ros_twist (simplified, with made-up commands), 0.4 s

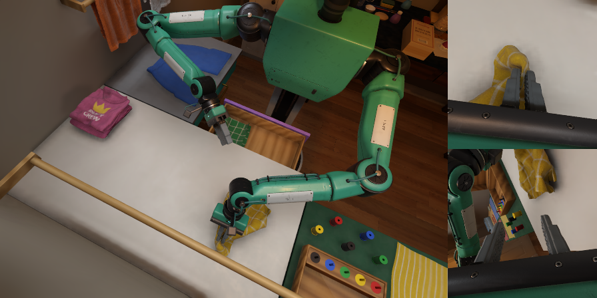R 474 -151 959, 51 72 -47, -27 -39 -88, 50. L 761 -25 839, 53 1 -85, 2 -100 0, 8. Base. Camera 896 -35 1664, -48 -14 -87, -42 90 9

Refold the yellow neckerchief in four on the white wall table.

right_twist: {linear: {x: 0.000, y: 0.000, z: 0.000}, angular: {x: 0.00, y: 0.00, z: 0.00}}
right_gripper: {position: 0.050}
left_twist: {linear: {x: 0.050, y: -0.008, z: -0.032}, angular: {x: 0.00, y: -0.02, z: -0.07}}
left_gripper: {position: 0.006}
cmd_vel: {linear: {x: 0.000, y: 0.000}, angular: {z: 0.000}}
